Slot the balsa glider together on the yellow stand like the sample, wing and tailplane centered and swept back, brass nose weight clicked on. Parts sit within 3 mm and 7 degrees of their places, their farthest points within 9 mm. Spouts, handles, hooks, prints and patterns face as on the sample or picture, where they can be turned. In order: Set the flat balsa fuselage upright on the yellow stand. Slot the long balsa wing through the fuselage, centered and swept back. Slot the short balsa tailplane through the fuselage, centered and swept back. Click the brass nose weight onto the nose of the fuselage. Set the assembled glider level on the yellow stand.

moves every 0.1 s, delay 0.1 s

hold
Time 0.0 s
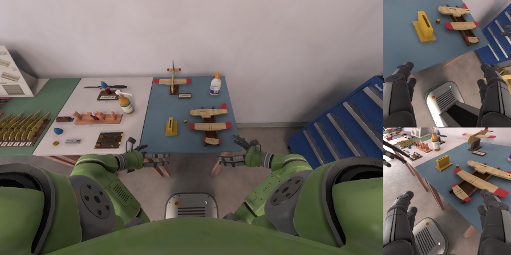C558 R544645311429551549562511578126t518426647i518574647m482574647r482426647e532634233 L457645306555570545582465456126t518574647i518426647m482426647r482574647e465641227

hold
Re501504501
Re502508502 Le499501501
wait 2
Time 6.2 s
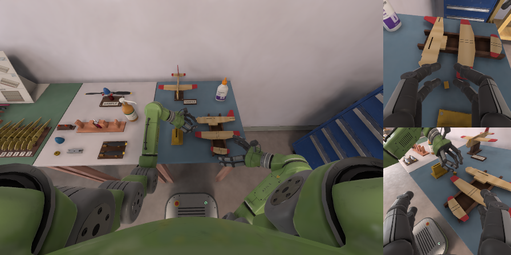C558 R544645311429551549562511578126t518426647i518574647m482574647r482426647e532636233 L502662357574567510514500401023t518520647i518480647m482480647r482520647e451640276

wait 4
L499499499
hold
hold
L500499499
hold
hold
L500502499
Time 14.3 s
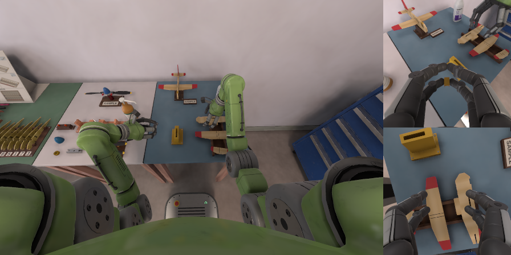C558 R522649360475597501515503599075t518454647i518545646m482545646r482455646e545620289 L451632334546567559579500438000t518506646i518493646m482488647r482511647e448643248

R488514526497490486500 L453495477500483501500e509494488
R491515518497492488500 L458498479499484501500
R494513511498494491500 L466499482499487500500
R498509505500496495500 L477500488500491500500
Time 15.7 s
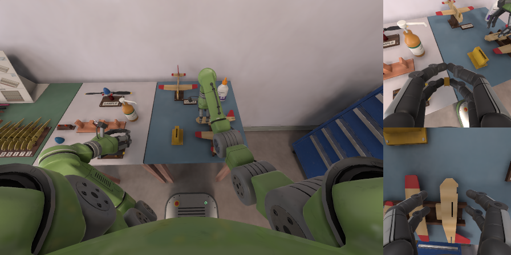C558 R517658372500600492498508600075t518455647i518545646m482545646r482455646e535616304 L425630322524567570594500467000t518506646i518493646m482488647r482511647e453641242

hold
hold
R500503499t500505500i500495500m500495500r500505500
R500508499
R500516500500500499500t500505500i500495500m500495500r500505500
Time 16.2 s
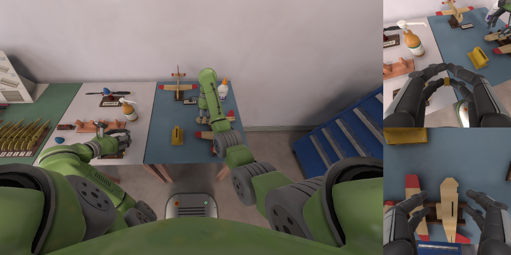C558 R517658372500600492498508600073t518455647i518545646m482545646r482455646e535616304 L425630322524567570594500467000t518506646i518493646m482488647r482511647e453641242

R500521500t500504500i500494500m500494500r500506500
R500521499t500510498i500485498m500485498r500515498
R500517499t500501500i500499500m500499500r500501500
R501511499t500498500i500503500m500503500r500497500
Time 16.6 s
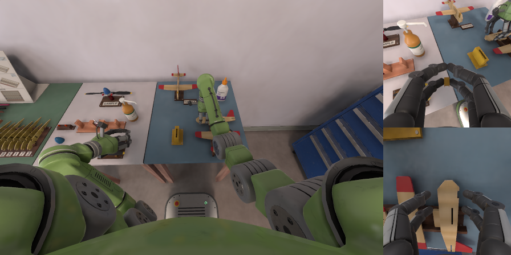C558 R517666372501600492498508600057t518463646i518536646m482536646r482464646e535619304 L425630322524567570594500467000t518506646i518493646m482488647r482511647e453641242

R501506499
hold
hold
hold
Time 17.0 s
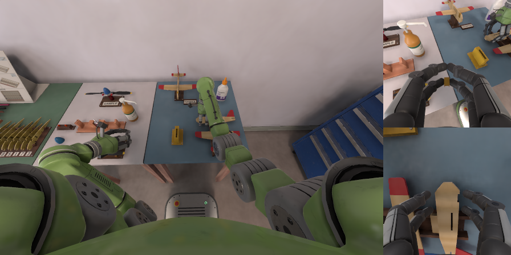C558 R517669372501600492498508600061t518461646i518539646m482539646r482461646e535620303 L425630322524567570594500467000t518506646i518493646m482488647r482511647e453641242

R501500498t500505500i500495500m500495500r500505500
Rt500508499i500489499m500489499r500511499
Rt500502500i500498500m500498500r500502500
R500499499t500504500i500494500m500494500r500506500
Rt500499501i500502501m500502501r500498501
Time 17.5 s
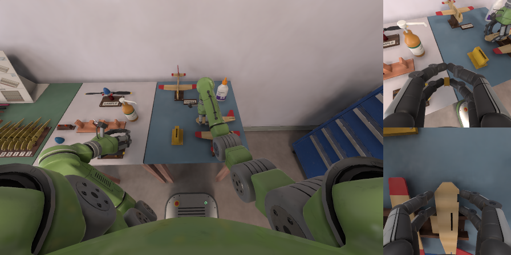C558 R517670372501600492498508600050t518466646i518533646m482533646r482467646e535620303 L425630322524567570594500467000t518506646i518493646m482488647r482511647e453641242

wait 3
R501500499
Rt500503500i500497500m500497500r500503500
Rt500506500i500495500m500495500r500505500
Ri500495500m500495500r500505500
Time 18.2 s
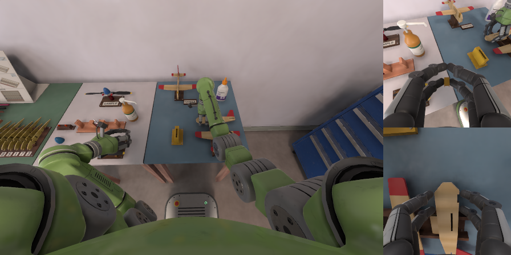C558 R517670372501600492498508600051t518467647i518533647m482533647r482467647e535620303 L425630322524567570594500467000t518506646i518493646m482488647r482511647e453641242

Rt500502500i500495500m500499500r500505500
Rt500503499i500495499m500495499r500504499
Rt500507498i500490498m500490498r500509498
Rt500511497i500486496m500485496r500514496
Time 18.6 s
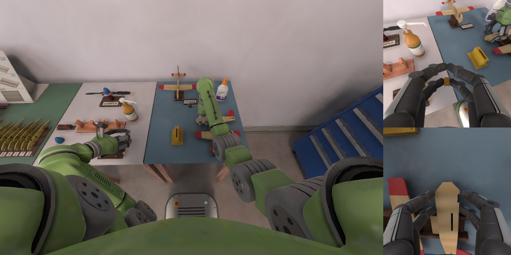C558 R517670372501600492498508600045t518469647i518531647m482531647r482470647e535620303 L425630322524567570594500467000t518506646i518493646m482488647r482511647e453641242

hold
hold
Rt500509498
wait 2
R500498499
R500495499
R500489499501499500500
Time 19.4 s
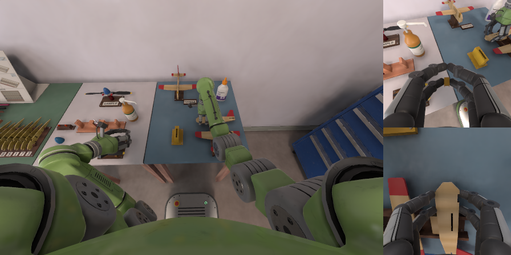C558 R517670372501600492498508600043t518470647i518530646m482530646r482471646e535620303 L425630322524567570594500467000t518506646i518493646m482488647r482511647e453641242

R500484497502498500500
R497480494505494501500
R494480491508490501500
R492482487511487502500
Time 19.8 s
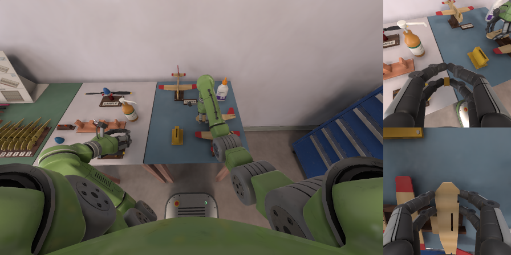C558 R516664371500600496494504600043t518470647i518530646m482530646r482471646e535621301 L425630322524567570594500467000t518506646i518493646m482488647r482511647e453641242

R490485485512485502500
R489488483512485503500
R488489483512485503500
R488490483512484504500
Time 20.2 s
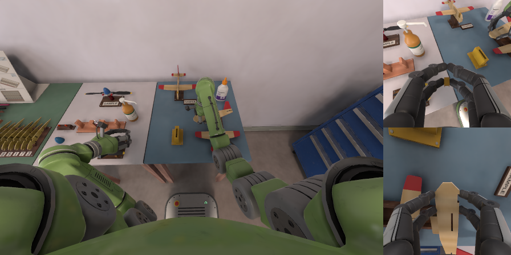C558 R512657366497599513474487596043t518470647i518530646m482530646r482471646e535627291 L425630322524567570594500467000t518506646i518493646m482488647r482511647e453641242

R488491483511484505500
R488491483511485506500
R488492483511485507500
R488493483510484508500
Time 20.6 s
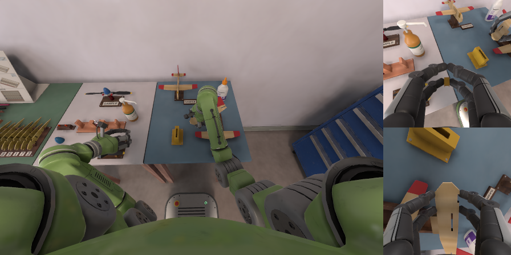C558 R506653360485595528455469584043t518470647i518530646m482530646r482471646e537634280 L425630322525567570594500467000t518506646i518493646m482488647r482511647e453641242

R488493483510484508500
R488493483510485508500
R487493482509485509500
R487493482509485510500
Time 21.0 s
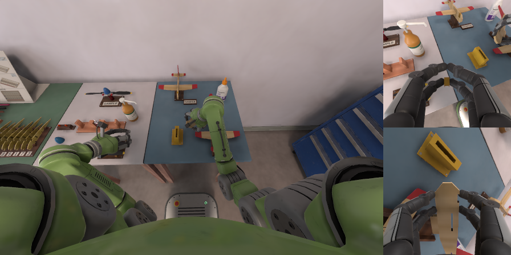C558 R501650353468588536442452566043t518470647i518530646m482530646r482471646e541639270 L425630323524567570594500467000t518506646i518493646m482488647r482511647e453641243

R488494483508484510500
R488495483508484511500
R488496483507485511500
R487496483506485512500
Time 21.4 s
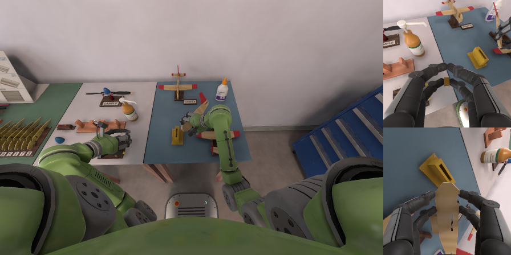C558 R494647346448577537438436545043t518470647i518530646m482530646r482471646e545642262 L425630323524567570594500467000t518506646i518493646m482488647r482511647e453641243

R487496483506484512500
R487497483506484512500
R487498483505485512500
R487499483504485513500
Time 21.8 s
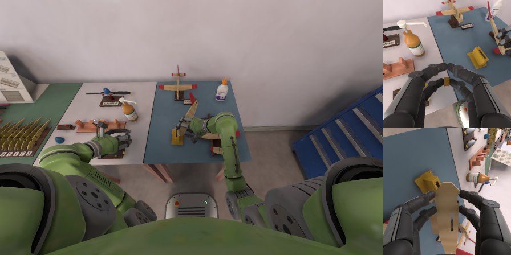C558 R488646339428563529442423525043t518470647i518530646m482530646r482471646e547644255 L425630323524567570594500467000t518506646i518493646m482488647r482511647e453641243

R487501483503484513500
R487504484502484513500
R488506485502485513500
R490509488501486512500
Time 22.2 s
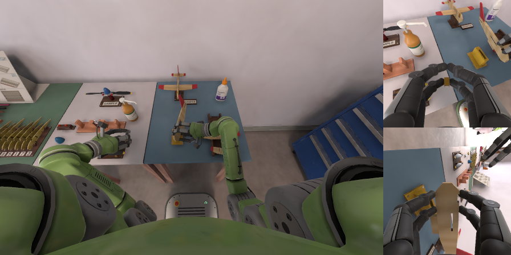C558 R482646332413548514453412509043t518470647i518530646m482530646r482471646e548644253 L425630323524567570594500467000t518506646i518493646m482488647r482511647e453641243

R493511491501488510500
R496509495500492507500
R498505497500495504500
hold
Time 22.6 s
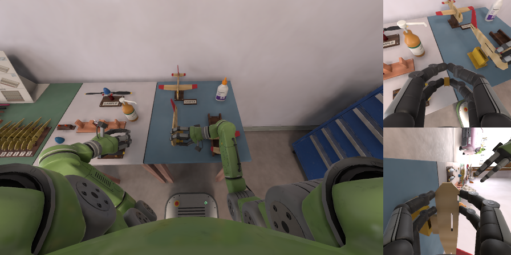C558 R478649328406534500466406501043t518470647i518530646m482530646r482471646e548645254 L425630323524567570594500467000t518506646i518493646m482488647r482511647e453641243

hold
hold
hold
hold
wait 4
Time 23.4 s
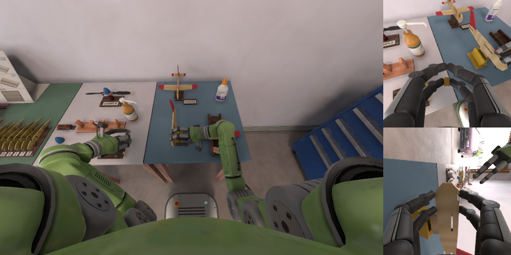C558 R478650328406533498467406500043t518470647i518530646m482530646r482471646e548645255 L425630323524567570594500467000t518506646i518493646m482488647r482511647e453641243

hold
R500500499
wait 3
R500500499
R500501498
R500503498500501499500
R500505498
R499505498
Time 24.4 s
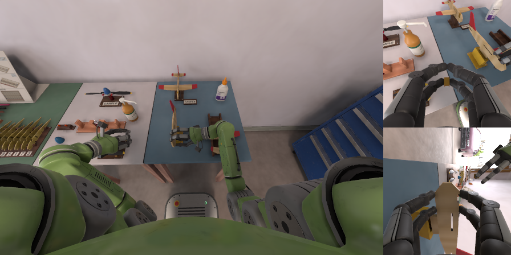C558 R478651328406534498466406501043t518470647i518530646m482530646r482471646e548645254 L425630323524567570594500467000t518506646i518493646m482488647r482511647e453641243

R499504499501500500500
R500502499501500501500
R500501499500500503500
R501501499500500506500
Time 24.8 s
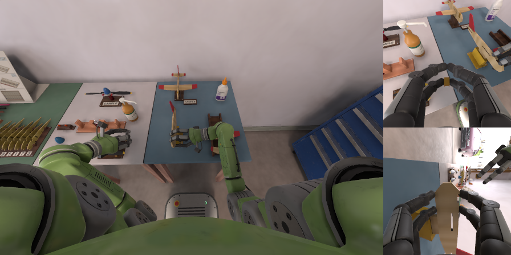C558 R477653328406533499467406500043t518470647i518530646m482530646r482471646e548645254 L425630323524567570594500467000t518506646i518493646m482488647r482511647e453641243

R503502499500500509500
R504503499500500511500
R504503499500500511500
R503504499500500509500
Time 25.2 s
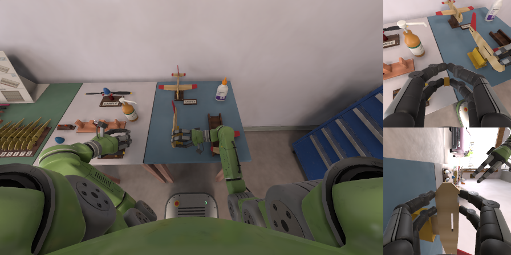C558 R478653328402520498480402500043t518471647i518530646m482530646r482471646e548645252 L425630323524567570594500467000t518506646i518493646m482488647r482511647e453641243

R503505499500500507500
R502506500500500505500r500511498
R501506499
R501505499499500501500
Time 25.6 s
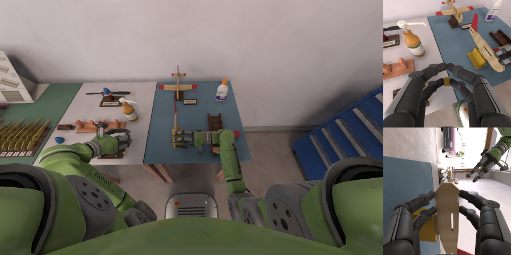C558 R480655328401511498489401500043t518471646i518530646m482531646r482471646e548645252 L425630323524567570594500467000t518506646i518493646m482488647r482511647e453641243

R500503499
hold
R500500499
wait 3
Rt500505499i500493499m500493499r500506499
Rt500501500i500499500m500499500r500501500
Rt500499500i500501500m500501500r500499500
Rt500498500i500501500m500501500r500498500
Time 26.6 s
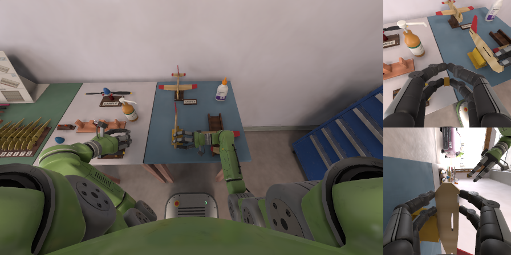C558 R480657328401511498489401501046t518470647i518531647m482532647r482470646e548645252 L425630323524567570594500467000t518506646i518493646m482488647r482511647e453641243

Rt500498500i500502500m500502500r500498500
Rt500497500i500502500m500502500r500497500
Rt500497500i500504500m500504500r500497500
Rt500497500i500503500m500502500r500497500
hold
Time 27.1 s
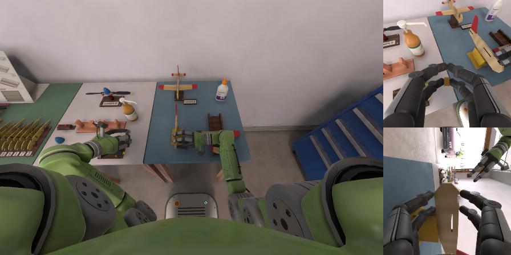C558 R480657328401511498489401501051t518466647i518533647m482534647r482467646e548645252 L425630323524567570594500467000t518506646i518493646m482488647r482511647e453641243

Rr500498500
hold
hold
hold
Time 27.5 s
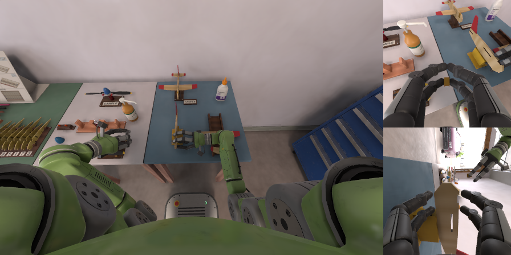C558 R480657328401511498489401501054t518465647i518535647m482535647r482465646e548645252 L425630323524567570594500467000t518506646i518493646m482488647r482511647e453641243

hold
R502499499
R504499498
R509498497501500500500
R513498496
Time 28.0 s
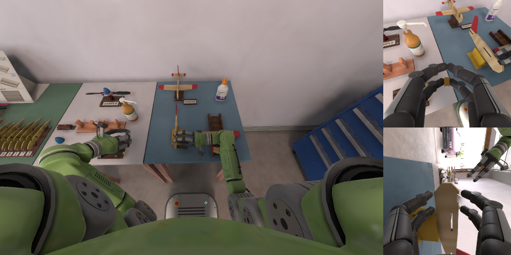C558 R480657328401511498489401501054t518465647i518535647m482535647r482465646e548645252 L425630323524567570594500467000t518506646i518493646m482488647r482511647e453641243

R510498498501499500500
hold
Re499494500
Re500493499
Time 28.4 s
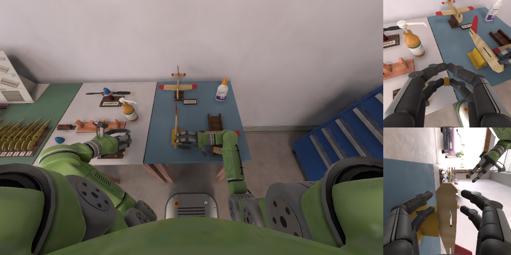C558 R484656327401511498489401500054t518465647i518535647m482535647r482465646e548645252 L425630323524567570594500467000t518506646i518493646m482488647r482511647e453641243

Re501492499
hold
hold
hold
hold
Re500459503
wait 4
R504497499501499499500t500495500i500505500m500505500r500495500
R511493499504496496500t500490500i500510500m500510500r500490500
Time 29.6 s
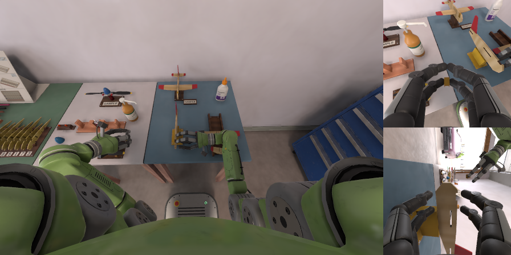C558 R484656327401511497489401500055t518465647i518535647m482535647r482465646e548645252 L425630323524567570594500467000t518506646i518493646m482488647r482511647e453641243

R517490501507493494500i500510500m500510500
R519490504509490492500
R519491506510488490500r500497500
R520492507511488489500
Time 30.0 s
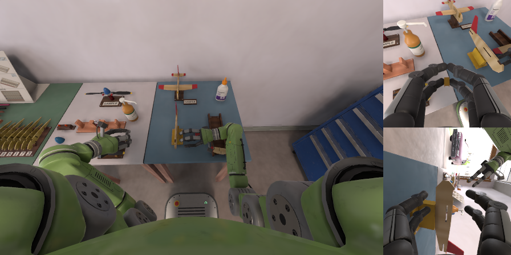C558 R491653328403521488480403488074t518455647i518545647m482545647r482456646e549645257 L425630323524567570594500467000t518506646i518493646m482488647r482511647e453641243

R521493507511488490500
R520494506511488490500
R520495506511488489500
R521496507511487489500
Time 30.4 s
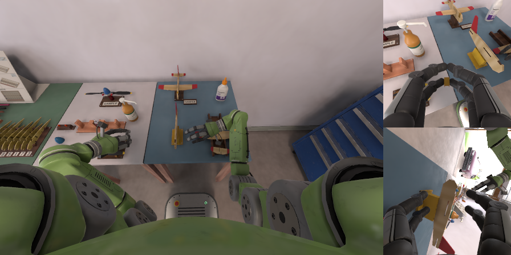C558 R501651331412540476469411466074t518455647i518545647m482545647r482455647e550641270 L425630323524567570594500467000t518506646i518493646m482488647r482511647e453641242

R521497507511487489500
R521497506511488489500
R523494505513486488500
R526492505514485487500
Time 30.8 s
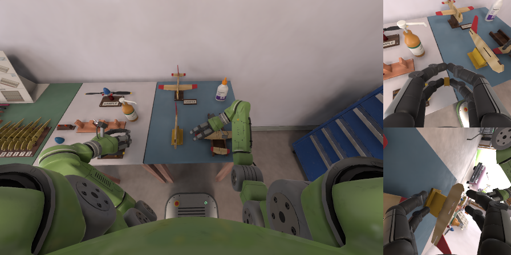C558 R507651334420553471465420452075t518455647i518545647m482545647r482455647e551630275 L425630322524567570594500467000t518506646i518493646m482488647r482511647e453641242

R526493505514485487500e500439510 Le500501500
R523496506512487488500e500460509 Le499502500
R521498507511488489500e499479507 Le499502501
R520499507511488489500e499489505
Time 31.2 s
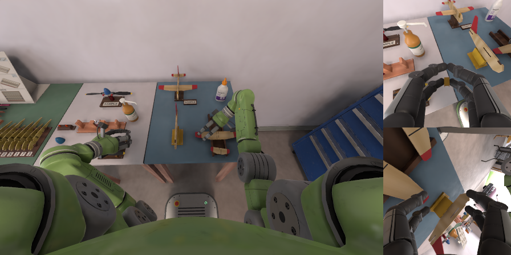C558 R518651336437571467464437432075t518455647i518545647m482545647r482455647e551608279 L425631323524567570594500467000t518506646i518493646m482488647r482511647e453642243

R520499506511488489500e499490503 Le500501500
R520500505512488490500e498493501
R520501505511488490500e498497499
R520501505511488489500e498501499
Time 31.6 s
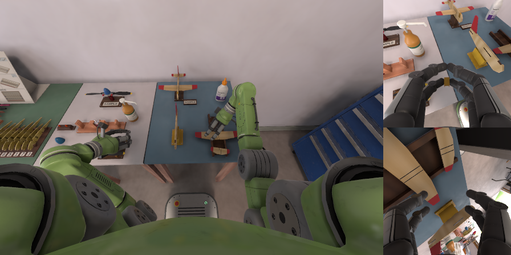C558 R527651339454584471469454417075t518455647i518545647m482545647r482455647e551604280 L425631322524567570594500467000t518506646i518493646m482488647r482511647e453642243

R520502505511488489500e498504497
R520503505511488490500e498507495 Le500499499
R520504505511488490500e498510494
R520506505511488489500e498514493 Le501498499
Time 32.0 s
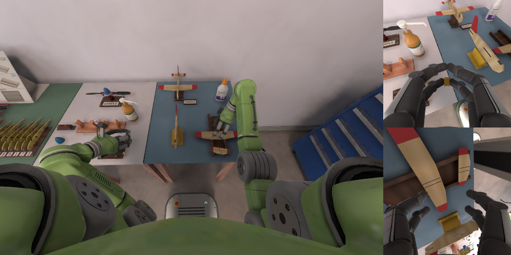C558 R536652342472594478479472406075t518455647i518545647m482545647r482455647e550605279 L425631322524567570594500467000t518506646i518493646m482488647r482511647e452642243

R519508504511488489500e498517492
R517509504511488490500e498521490 Le501498499
R515511502511489490500e498523489 Le501497499
R511511502510490491500e497520488 Le501497499
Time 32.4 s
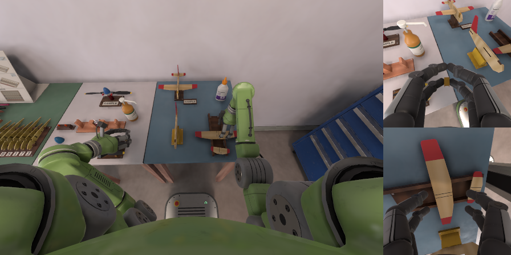C558 R544656344489599490493489401075t518455647i518545647m482545647r482455647e549611276 L425630323525567570594500467000t518506646i518493646m482488647r482511647e453641243

R507511501507492493500e498516489 Le500499500
R504507500505495496500
R501503499
R500501499
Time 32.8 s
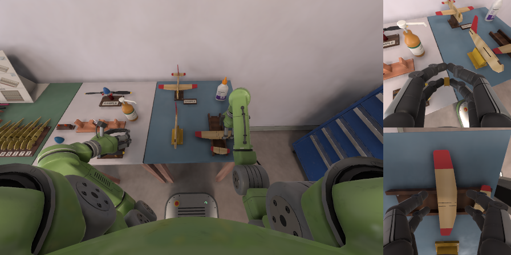C558 R547659345498600499503499400075t518455647i518545647m482545647r482455647e548617272 L425630323524567570594500467000t518506646i518493646m482488647r482511647e453640243

R500500499500500499500
hold
hold
hold
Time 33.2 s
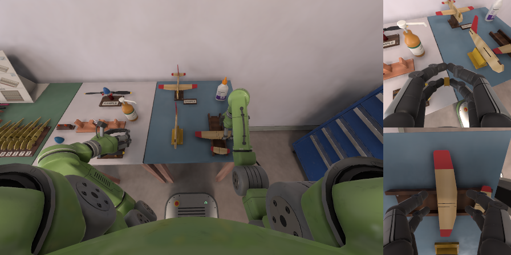C558 R547659345499600499503499400075t518455647i518545647m482545647r482455647e548618271 L425630323524567570594500467000t518506646i518493646m482488647r482511647e453640242

R500503499t500505500i500495500m500495500r500505500
R500507499
R500514499t500505500i500495500m500495500r500505500
R500519499501500500500i500496500m500496500r500504500
R501519499501501499500t500506499i500491499m500490499r500510499
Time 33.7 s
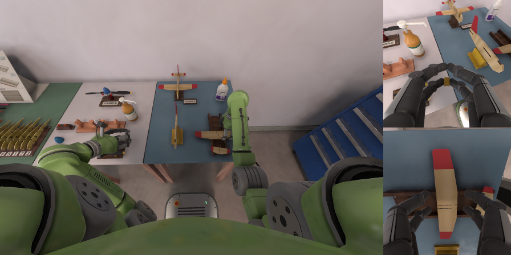C558 R547662345499600499503499400066t518460647i518541647m482541647r482459647e548620271 L425630323524567570594500467000t518506646i518493646m482488647r482511647e453640242

R501515499t500501500i500499500m500499500r500501500
R500509499t500499500
R499505499
R500502499
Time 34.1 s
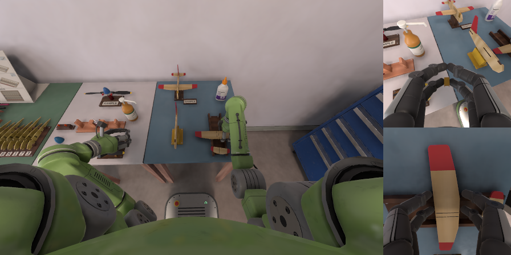C558 R547669345500600500502500400060t518462646i518538646m482537646r482463646e548623270 L425630323524567570594500467000t518506646i518493646m482488647r482511647e453640242

hold
hold
Rt500503500i500497500m500497500r500503500
Ri500495500m500496500r500504500
Rt500507499i500490499m500490499r500510499
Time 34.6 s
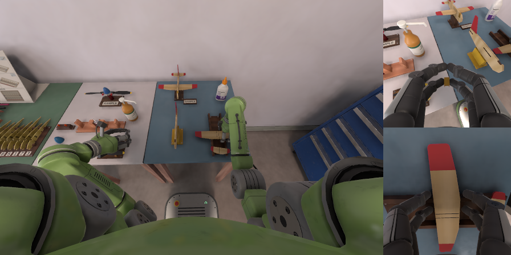C558 R547670345500600500502500400058t518463647i518537647m482537647r482463647e548624270 L425630323524567570594500467000t518506646i518493646m482488647r482511647e453640242

Rt500501500i500498500m500498500r500502500
Ri500501500m500501500r500499500
hold
Ri500502500
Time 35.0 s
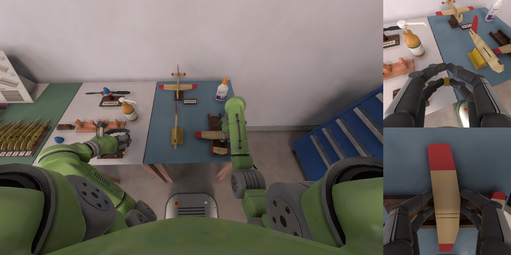C558 R547670345500600500502500400055t518464646i518535646m482535646r482465646e548624270 L425630323524567570594500467000t518506646i518493646m482488647r482511647e453640242

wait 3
R500499499t500503500i500497500m500497500r500503500
Rt500505500i500495500m500495500r500505500
hold
Rt500505500i500495500m500501500r500500501
Rt500503499i500496499m500495499r500505499
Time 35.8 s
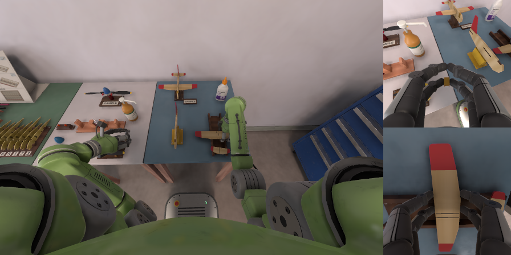C558 R547670345500600500502500400049t518468647i518532647m482535647r482466647e548624270 L425630323524567570594500467000t518506646i518493646m482488647r482511647e453640242

Rt500506499i500491498m500489498r500511498
Rt500509498i500486497m500484497r500515497
Ri500487497m500486497
Rr500513497
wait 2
R500498499t500513497i500482496m500481496r500520495
R500496499t500515496i500480495m500478495r500522494
R499490499i500479494m500478494
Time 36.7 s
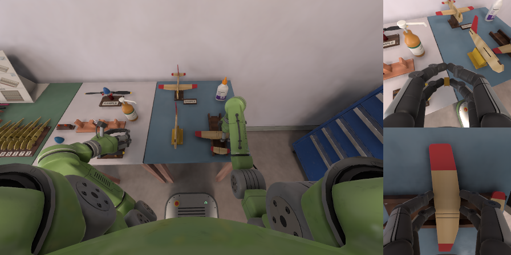C558 R547670345500600500502500400046t518468646i518531646m482532646r482468646e548624270 L425630323524567570594500467000t518506646i518493646m482488647r482511647e453640242

R496483498r500522494
R488476496
R479473494500499500500
R468474492
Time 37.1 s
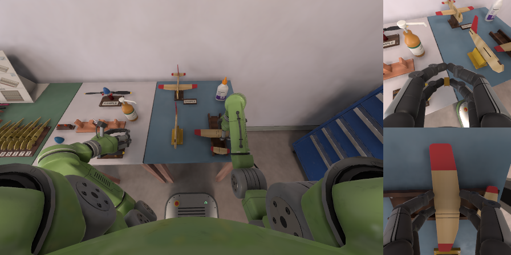C558 R545663344500600500502500400046t518469646i518530646m482532646r482468646e547621270 L425630323524567570594500467000t518506646i518493646m482488647r482511647e453640242

R461477492e491481497
R461482492500499501500e491482499 Le500500501
R466488494
R477494496
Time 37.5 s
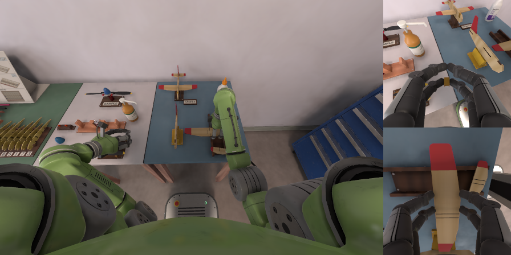C558 R530655342500600501503501400046t518469646i518530646m482532646r482468646e544614269 L425631323524567570594500467000t518506646i518493646m482488647r482511647e453641242

R488497498
R496499499
hold
hold
